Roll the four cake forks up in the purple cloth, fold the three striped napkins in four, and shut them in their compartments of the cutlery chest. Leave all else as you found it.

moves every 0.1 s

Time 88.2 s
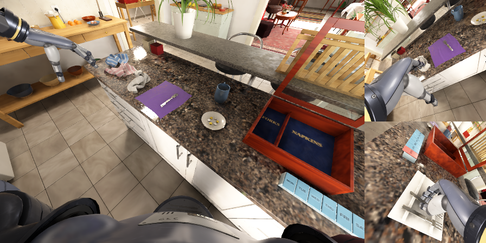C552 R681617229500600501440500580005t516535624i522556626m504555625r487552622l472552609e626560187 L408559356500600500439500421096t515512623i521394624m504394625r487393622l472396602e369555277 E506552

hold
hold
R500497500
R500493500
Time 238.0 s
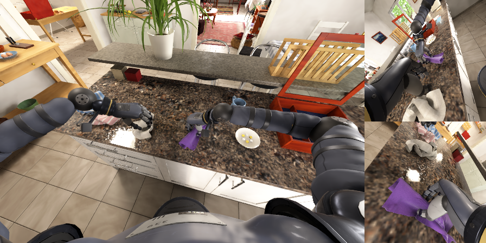C552 R514634340499600502416498554029t515517625i522561627m504561626r487555622l473554609e610577300 L459607329524597504404525484025t515473625i521433626m504433626r488432622l473431609e371570268 E494552

Rt501518497i499492497m501495498
Rr500498499
hold
Rm500495498
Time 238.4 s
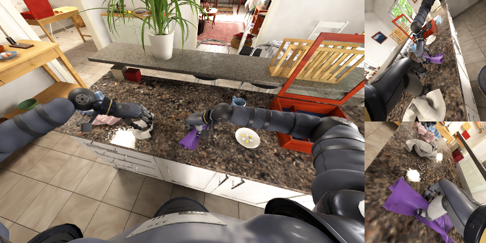C552 R514634340499600502416498554028t515518625i521562626m504561626r487555622l472556609e610577300 L459607329524597504404525484025t515473625i521433626m504433626r488432622l473431609e371570268 E494552

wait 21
Rt501523496i500489497m500494498
Rt502529493i499486495m500492497
Rt502530493i499485495
Rr500498499l500499500
Rt502530492i499484494m501491496
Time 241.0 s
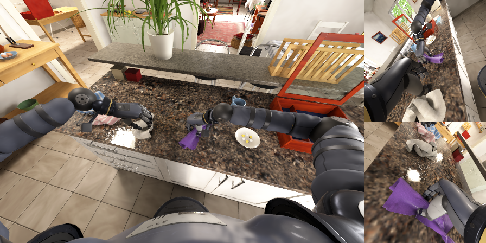C551 R514634340499600501416498554027t515519625i521562626m503561626r487555622l472556609e610577300 L459607329524597504404525484025t515473625i521433626m504433626r488432622l473431609e371570268 E494552

Rr500497500l500498500
Rm501490497
hold
Rt502531492i500483495r501497499l500499500
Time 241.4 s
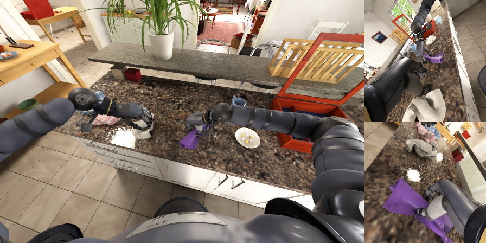C552 R514634340499600501416499554026t516519625i520561626m504560626r487554622l472554609e610577300 L459607329524597504404525484025t515473625i521433626m504433626r488432622l473431609e371570268 E494552

hold
Rm500490496l500499500
Rt501532491i500482494r500497499l500498500
Rm501489496
R502507499499500499500
Rt501533491
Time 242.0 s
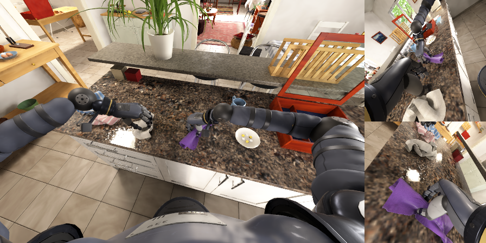C552 R514634340499600501416498554026t516519625i522561627m504559626r487552622l472552609e610577300 L459607329524597504404525484025t515473625i521433626m504433626r488432622l473431609e371570268 E494552

Rr501497500
hold
hold
Rr501495498
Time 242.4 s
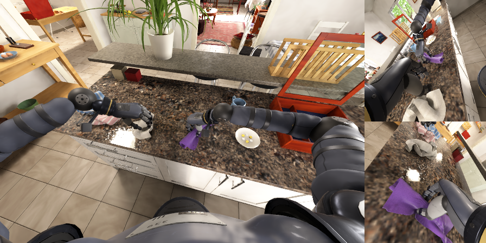C552 R514634340499600502416498554026t516518625i522560627m505558626r487552623l472552609e610577300 L459607329524597504404525484025t515473625i521433626m504433626r488432622l473431609e371570268 E494552

Rm500490496
R500502501500500500500
R501504500499500500500t501534491
R502506499t501532492
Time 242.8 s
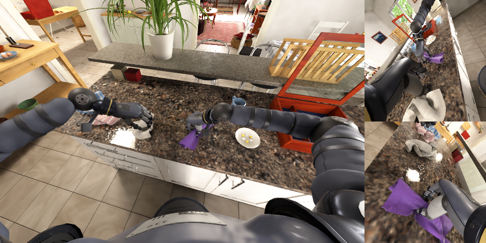C552 R514634340499600501416498554024t516520625i522560627m504558626r488549621l472552609e610577300 L459607329524597504404525484025t515473625i521433626m504433626r488432622l473431609e371570268 E494552

Rt500526494i498486495m500492497l500499500
R502506499t499520496i499488496m500493497r499500500
R502505500t499516497i499490497m500494498
R502504500
R502502500
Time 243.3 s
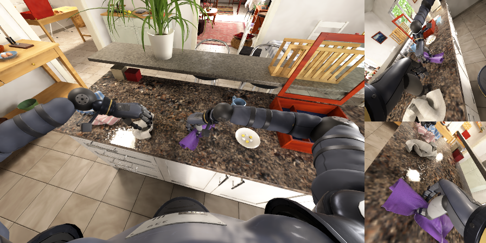C552 R514634340499600501416499554025t516520625i522561627m503558627r487548621l472551609e611577300 L459607329524597504404525484025t515473625i521433626m504433626r488432622l473431609e371570268 E494552

R502501500
R501499500
R501497500
R501496500
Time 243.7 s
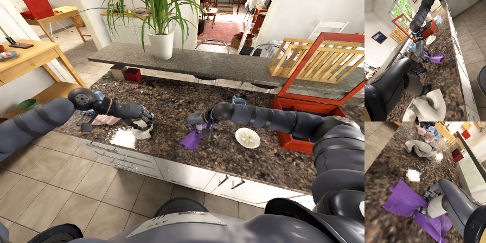C552 R514632340499600501416499554011t515528624i521553625m504555626r487548621l472551609e611576300 L459607328524597504404525484025t515473625i521433626m504433626r488432622l473431609e371570268 E494552

R500496500t500512498
R500494500i500497499m500498499
R500493500t500505499i500496499m500498499l500499500
R500492500t500506499i500495499m500497500 L500500500
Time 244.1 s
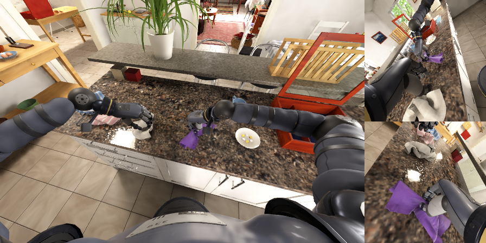C552 R514630340499600501416499554001t515536623i521551624m504552624r487548621l472550609e611575300 L459607328524597504404525484025t515473625i521433626m504433626r488432622l473431609e371570268 E494552

R500493500t501507498m500497500r501499500l500498500
R500493500t501508497i499494498m500497499
R500494500t501510497i499492498m501496499
Rt501511496i499492497
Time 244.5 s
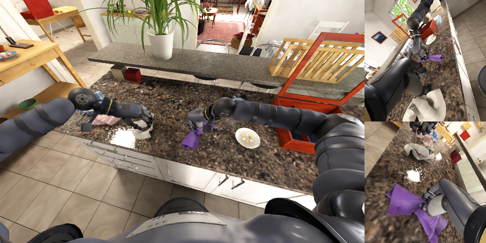C552 R514627340499600501416499554000t515536623i521551625m504550625r488547621l472549609e611574300 L459607329524597504404525484025t515473625i521433626m504433626r488432622l473431609e371570268 E494552

Rt501512497i499491497m501496499
Rt501514495i499490496m500495498
Rt501515495
Rt502517494i499488495m500494497r500499499
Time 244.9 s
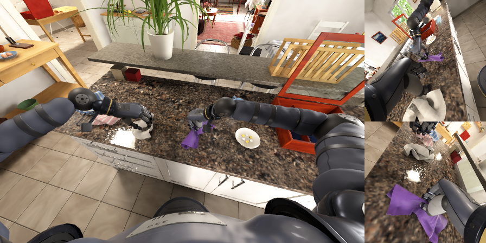C552 R514627340499600501416499554000t516537623i522550626m504549625r488547621l472549609e611574300 L459607329524597504404525484025t515473625i521433626m504433626r488432622l473431609e371570268 E494552

Rt502518493i498487495
Rt502519493m501494497
Rt502520492i497486494
Rt502521492i498486494m500494497
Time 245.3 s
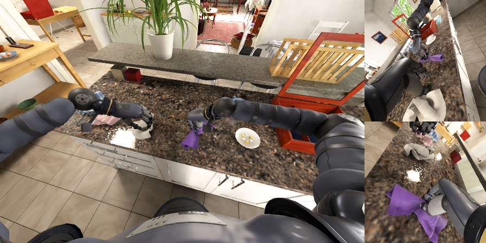C552 R514627340499600501416499554000t515537623i519551626m505548625r488546620l472549609e611574300 L459607329524597504404525484025t515473625i521433626m504433626r488432622l473431609e371570268 E494552

hold
Ri502485494
hold
Rt504526489i502481492m502492497
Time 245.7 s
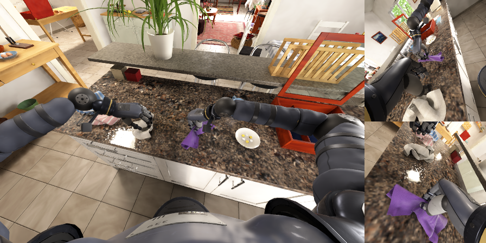C552 R514627340499600501416499554000t516537623i522551626m503547624r488546620l472549609e611574300 L459607329524597504404525484025t515473625i521433626m504433626r488432622l473431609e371570268 E494552

Rt503527488i498481491m502492496
R500499499t503528487i497480491r500499500
R500497499t503530486m500491495
R500495500i497479490
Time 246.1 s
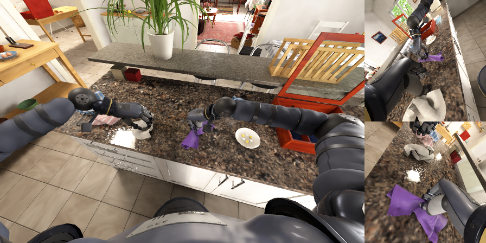C552 R514627339499600501416499554000t516537624i522551626m504547625r488545620l472549609e611574300 L459607329524597504404525484025t515473625i521433626m504433626r488432622l473431609e371570268 E494552

R500493500t503532485i497479490m500490495
R500493500t503533484i496478489r500499499
R500493500
R500493500
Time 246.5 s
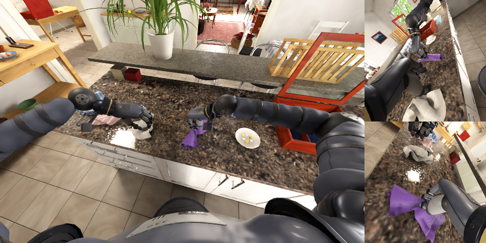C552 R514624340499600501416499554000t517538624i523551626m508548626r488544619l472549609e611573300 L459607329524597504404525484025t515473625i521433626m504433626r488432622l473431609e371570268 E494552

R500493500
R500494500
R500494500
R500494499
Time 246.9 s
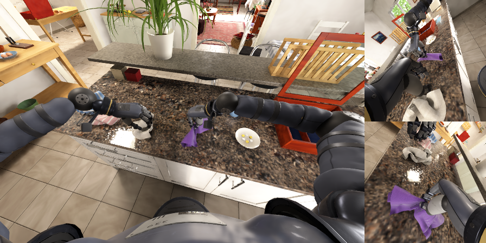C552 R514621340499600501416499554000t517538624i523551626m508548626r488544619l472549609e611572301 L459607329524597504404525484025t515473625i521433626m504433626r488432622l473431609e371570268 E494552

R500493499
R500494500
hold
hold
R500499500
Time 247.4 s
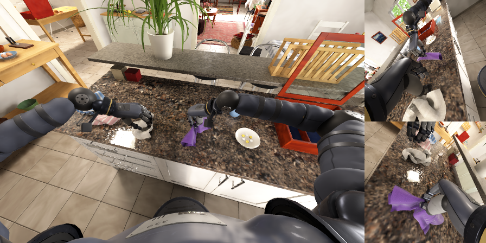C552 R514620340499600501416499554000t517538624i523551626m508548626r488544619l472549609e612571301 L459607329524597504404525484025t515473625i521433626m504433626r488432622l473431609e371570268 E494552

hold
hold
R500501499
R500503500
R500506500
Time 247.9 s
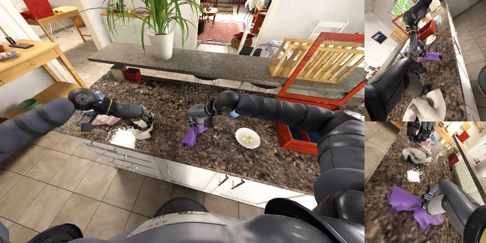C552 R514620340499600501416499554000t517538624i523551626m508548626r488544619l472549609e612571301 L459607329524597504404525484025t515473625i521433626m504433626r488432622l473431609e371570268 E494552

R500507500
R500507499
R500507499
R500508499
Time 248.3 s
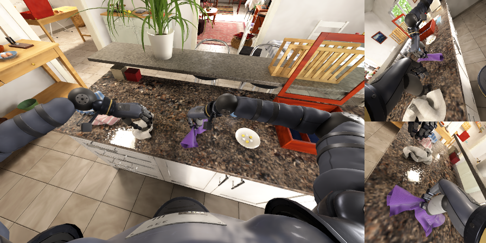C552 R514624340499600501416499554000t517538624i523551626m508548626r488544619l472549609e611573300 L459607329524597504404525484025t515473625i521433626m504433626r488432622l473431609e371570268 E494552

R501508499
R501507499
R502507499
R502508499
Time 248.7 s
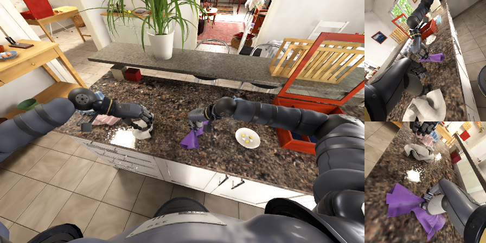C552 R515627339499600501416499554000t517538624i523551626m508548626r488544619l472549609e612574300 L459607329524597504404525484025t515473625i521433626m504433626r488432622l473431609e371570268 E494552

R502508499
R502506499
R501504499
R501503499
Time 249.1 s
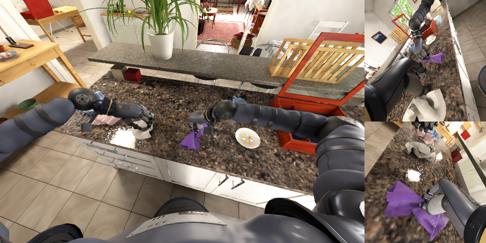C552 R515630339499600501416499554000t517538624i523551626m508548626r488544619l472549609e612575299 L459607329524597504404525484025t515473625i521433626m504433626r488432622l473431609e371570268 E494552

hold
R500500500
hold
Rr500501501l500501500
Rt501522490i497487494m497497496r499507502l498506501
Rt499501498i499506499m497511499r499515502l498515501
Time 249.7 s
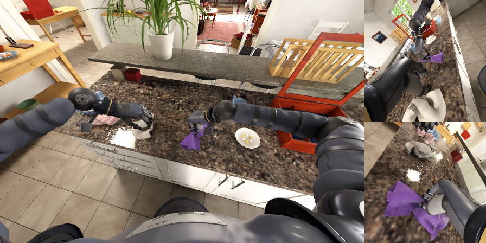C552 R515630339499600501416499554000t517538624i522551626m507548626r488546620l472550609e612576299 L459607329524597504404525484025t515473625i521433626m504433626r488432622l473431609e371570268 E494552

Rt498485501i499518501m498521500r499526503l500522501
Rt499481501i499521499m498524501r500519501l501517500
Rt499481502m499517500l501510499
Rt500492501i499507499m499507500r500506499l501506499
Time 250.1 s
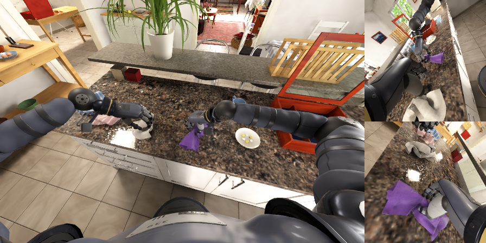C552 R515630339499600501416499554034t515523624i521571626m504572626r487569622l471571610e612576299 L459607329524597504404525484025t515473625i521433626m504433626r488432622l473431609e371570268 E494552

Rt500498500i500501500m500501500l501504499
Rt500501500m500499500r500503500
hold
hold
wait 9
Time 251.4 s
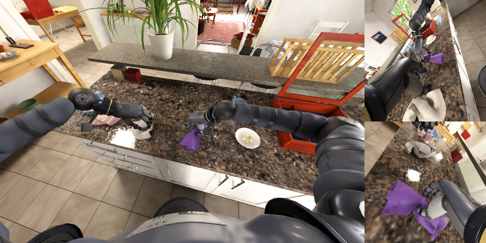C552 R515630339499600501416499554036t515521624i521572625m504572625r487573622l472575609e612576299 L459607329524597504404525484025t515473625i521433626m504433626r488432622l473431609e371570268 E494552

R500493500
R500485500e501489503
R501476500e502486503
R503471500
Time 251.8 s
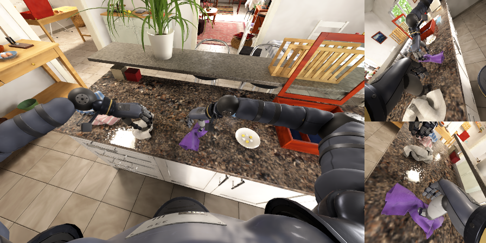C552 R516623339499600501416499555036t515521624i521572625m504572625r487573622l472575609e613572300 L459607329524597504404525484025t515473625i521433626m504433626r488432622l473431609e371570268 E494552

R511473501500504500500
R519477503500509500500
R526482504499512500500
R529485505499513500500
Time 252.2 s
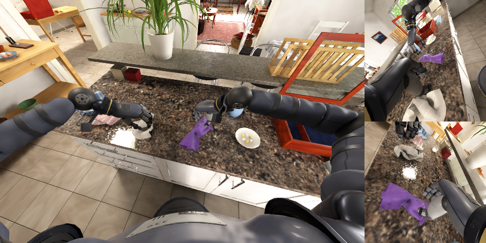C552 R525613340499600500424499566036t515521624i521572625m504572625r487573622l472575609e618567296 L459607329524597504404525484025t515473625i521433626m504433626r488432622l473431609e371570268 E494552

R530487505500514499500
R529487506500514499500
R529487505499513500500
R529487505499513500500
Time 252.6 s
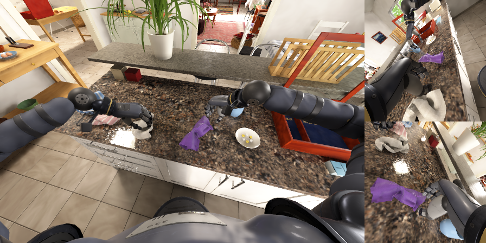C552 R538607342499600500439500580036t515521624i521572625m504572625r487573622l472575609e624563288 L459607329524597504404525484025t515473625i521433626m504433626r488432622l473431609e371570268 E494552

R530487505500514499500
R529487505500513499500
R523490504500511500500
R516493503500508500500
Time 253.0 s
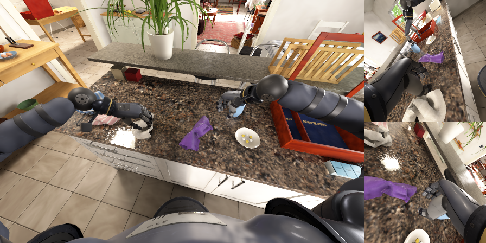C552 R548603344499600500455500589036t515521624i521572625m504572625r487573622l472575609e628560281 L459607329524597504404525484025t515473625i521433626m504433626r488432622l473431609e371570268 E494552

R508496502
R503499501
hold
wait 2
Lt500504500i499495501m500504497r500501499
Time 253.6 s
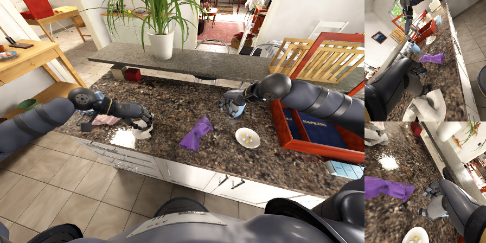C552 R550602345500600500456500590036t515521624i521572625m504572625r487573622l472575609e629560280 L459607329524597504404525484025t515473625i521433626m504433626r488432622l473431609e371570268 E494552

Lt500516502i498482502m500516485r500512493l501506499
Lt500529501i496470500m501524467r501524476l504519489
Lt500534498i495468497m502517461r502526457l507529471
Lt500525496m502507466r501514457l505524460
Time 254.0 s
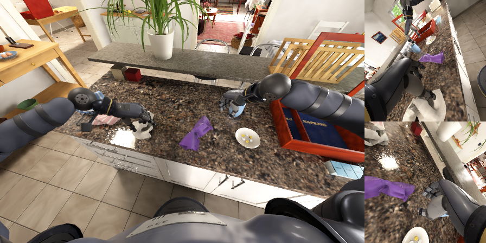C552 R550602345500600500456500590036t515521624i521572625m504572625r487573622l472575609e629560280 L459607329524597504404525484061t515504625i516400626m506457589r489460588l478456590e371570268 E494552

Li498490497l503511465
Lm500500491r500500489l500502479
Lm500500496r500500498
Lr500500498l500499497
Lr501500498l500500498
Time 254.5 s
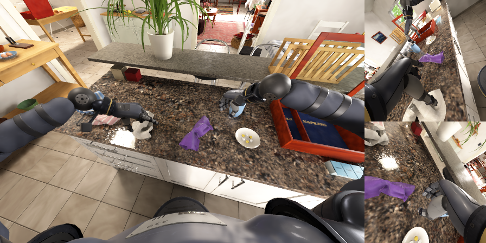C552 R550602345500600500456500590036t515521624i521572625m504572625r487573622l472575609e629560280 L459607329524597504404525484072t515512623i515394624m506456574r490460569l479461561e371570268 E494552

hold
Lr500500498l500500499
Rt500498500i500503500m500498499 Lr500500498
Rt500490502i499512502m500486491r500492496l501497500
Rt499478501i496524501m501475475r501474481l503483494
Rt500472499i495528498m502476461r502467460l506467478 Lr500500499
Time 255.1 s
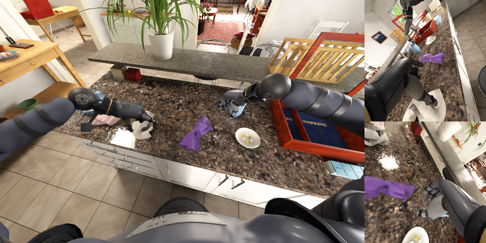C552 R550602345500600500456500590045t515512626i520584627m504558615r487563616l473569608e629560280 L459607329524597504404525484072t515512623i515394624m506456574r490460567l478461560e371570268 E494552

Rt500476497i495521496m502486460r503477453l506469460
Rm501496475r502492464l503482459
hold
Rm500499496l501500492
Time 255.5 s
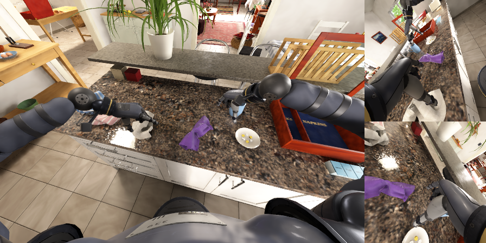C552 R550602345500600500456500590071t515488623i515605624m506544576r490540568l479538564e629560280 L459607329524597504404525484072t515512623i515394624m506456574r490460566l478461560e371570268 E494552

Rr500500498l501500498
Rl500500498
Rl500500498
hold
Rl500501499
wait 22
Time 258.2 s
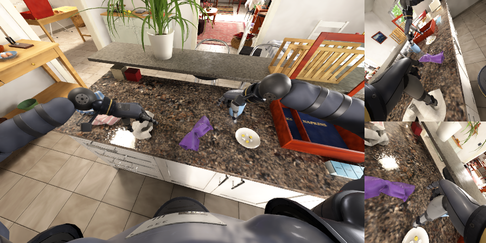C552 R550602345500600500456500590072t515488623i515605624m506543574r490540566l479539560e629560280 L459607329524597504404525484072t515512623i515394624m506456574r490460566l478461560e371570268 E494552

R499501500500501500500t500505502i500489502 L504500499500498500500t501490502i500511502
R498503501t500512502i500482502 L509501498499496501500t501483502i500518502
R496505501500501500500t500511501 L515501497499493501500t500484501i499517501
R496506501500502500500t500512500i500488500 L519500496499491502500t500488500i500512500
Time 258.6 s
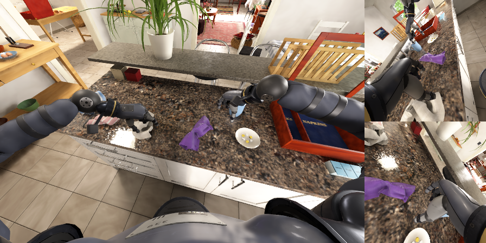C552 R549604345500600500458500591052t515499625i515588626m506543574r490540566l479539560e629560281 L464608328522597505406523476047t515496625i515412625m506456574r490460566l478461560e371569269 E494552

R496507501t500509500i500489500e497498505 L521500495499490502500t500489500i500512500
R495507501500501500500t500511500i500489500e496499506 L521501495499490502500t500486500i500512500
R495506501500502500500t500512500i500488500 L520501496499490502500t500487500i500512500
R495507501500502500500t500510500i500488500 L520501496499490502500t500490500i500511500
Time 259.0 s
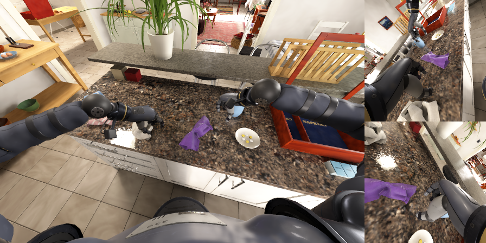C552 R547607346500600500460500592032t515512625i515575626m506543574r490540566l479539560e627561283 L473608326518598506410519462026t515482625i515426625m506456574r490460566l478461560e373569273 E494552

R495507501501502500500t500510500i500489500 L520501496499490502500t500491500i500505500
R495507501t500509500i500494500 L520501495499490502500t500502500i500501500
R496507501500501500500t500510500i500496500 L520501495499490502500t501494498i501509498m500500499r500500499l501500499
R496507501500502500500t500504500i500497500 L520501496499490502500t500497500i500502500m500500501r499500500l501500500
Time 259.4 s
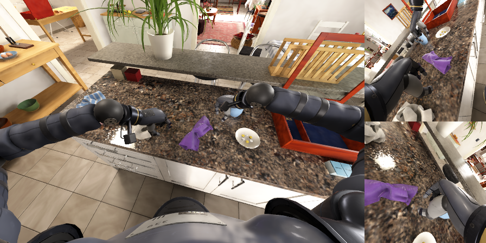C552 R545610346500600500462500593017t515523625i515567626m506543574r490540566l479539560e626562285 L481609324514599507416516449017t515477624i516433625m506456574r490460566l479461559e378571280 E494552

R495507501500502500500t500507498i501489497m500500499r500501499l500500499 L521501496499489502500t501490498i501508498m500500499r500500499l500500499
R495507501500502500500t500503500i500499500m500501500r500501500l501500500 L521501496499489502500t501482495i502515495m500500497r500500497l500500498
R496507501t501509498i501493498m500500499r500500499l500500499 L520501496499490502500t499501500i499498500m500500501r500500501l500500501
R496506501500502500500t502518495i503486495m500500497r500500497l500500498 L520501495499490502500t499506502m500500501r500500501l500500501e522505521
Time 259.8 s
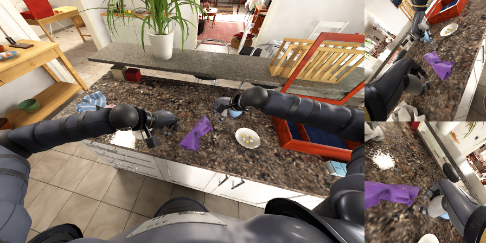C552 R543613347500600500465500594007t515529624i516560624m506544573r490540565l479539559e625564287 L490609322510599508424512436004t516467622i516440623m506456573r490460565l479461559e386574288 E494552

R495506501t500502500i500500499m500500501r500500501l500499500 L520502496499490502500i498489503
R495507501500502500500t499496502i498509502r500500501l500500501 L520502497499490502500
R497508501m500500502 L520504497498490501500
R497508501500502500500 L520505498498489501500
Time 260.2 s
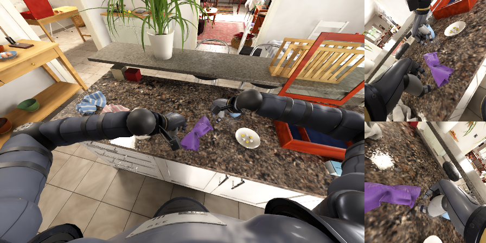C552 R541616347500600500467500594009t515530624i515564625m506544574r490540566l478539560e623566289 L499611321507600506435509425015t515475625i515432625m506456574r490460566l478461560e397577297 E494552

R497507500t500498500 L519506499499489501500
R497507500 L519507499499490501500
R498508501 L519508499498490501500
R499508501 L519507499498490502500
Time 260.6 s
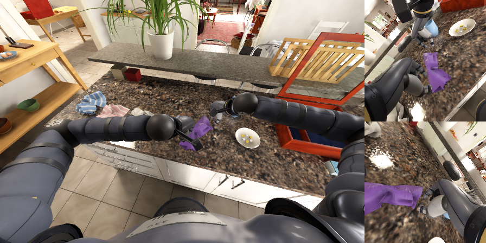C552 R540619348500600500468500595011t515528624i515565625m506544574r490540566l478539560e622568290 L507614320504600505448506415015t515475625i515432625m506456574r490460566l478461560e410581303 E494552

R499509500 L519507499498490502500
R499508500 L520507499498489501500
R500508500 L519508499498489501500e530504508
R500508499 L518509499499490501500
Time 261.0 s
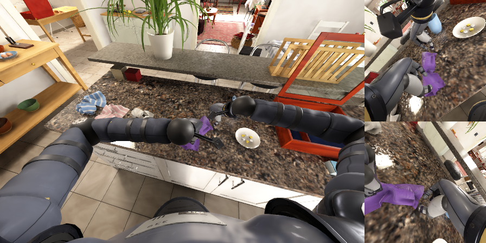C552 R540623348500600500468500595011t515528624i515565625m506544574r490540566l478539560e621569290 L515617320501600502462502408015t515475625i515432625m506456574r490460566l478461560e424584306 E494552

R500508499 L514512500499493501500
R500508500 L510516499499495501500
R499508500 L505519500
R499508500 L501519500
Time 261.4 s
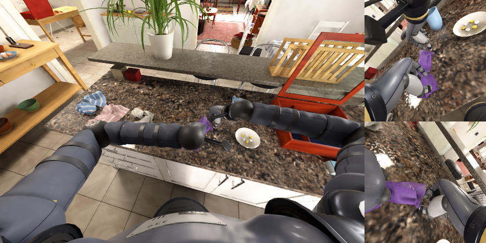C552 R540627347500600500468500595011t515528624i515565625m506544574r490540566l478539560e621571290 L519624320500600501468501405015t515475625i515432625m506456574r490460566l478461560e431588306 E494552

R499507500 L499516500
R500505500 L500511500
L500506500
hold
